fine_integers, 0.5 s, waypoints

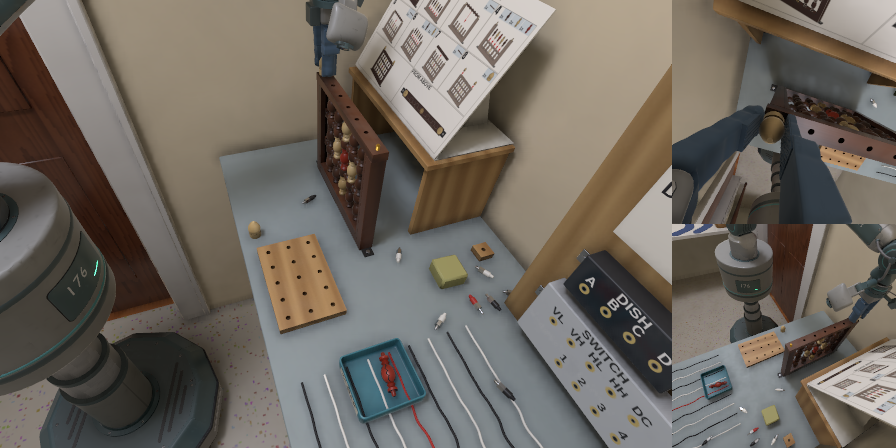R 633 398 292, 0 0 -100, 31 -95 0, 26. Camera 591 -421 690, 6 67 -74, 100 -6 4
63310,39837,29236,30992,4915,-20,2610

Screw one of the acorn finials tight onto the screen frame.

62118,40115,29236,30143,-8601,-55,0
